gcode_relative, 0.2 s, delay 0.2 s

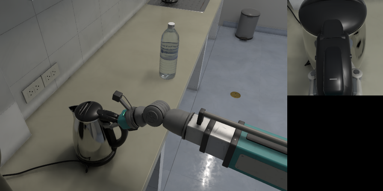R 510 -564 179, 66 -57 -49, -65 -76 0, 22. Camera 629 4 797, -31 -69 -66, -91 40 0

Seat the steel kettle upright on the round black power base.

G91 G1 X0.0 Y0.0 Z0.0 A0.0 B0.0 C0.0 S0.3
